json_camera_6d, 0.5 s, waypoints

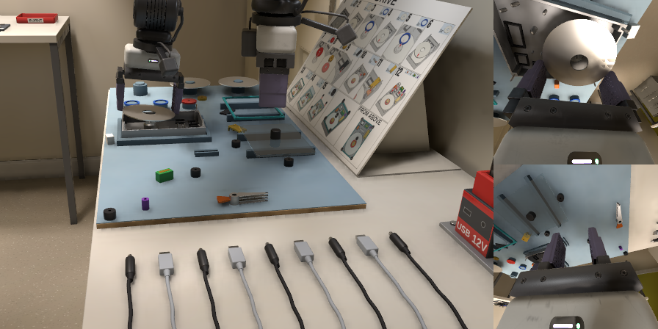R 38 -105 772, -3 92 40, -2 40 -92, 41. L -184 -114 967, -15 92 37, -96 -4 -29, 91. Base. Camera 347, 3 -92 -40
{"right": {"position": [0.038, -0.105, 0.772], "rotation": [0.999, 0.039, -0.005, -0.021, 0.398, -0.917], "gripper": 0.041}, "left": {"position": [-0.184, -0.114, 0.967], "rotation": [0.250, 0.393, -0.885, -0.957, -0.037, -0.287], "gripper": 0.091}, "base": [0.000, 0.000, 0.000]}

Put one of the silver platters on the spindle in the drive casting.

{"right": {"position": [0.038, -0.105, 0.773], "rotation": [0.999, 0.039, -0.005, -0.021, 0.399, -0.917], "gripper": 0.041}, "left": {"position": [-0.183, -0.107, 0.971], "rotation": [0.251, 0.391, -0.885, -0.957, -0.036, -0.287], "gripper": 0.075}, "base": [0.000, 0.000, 0.000]}
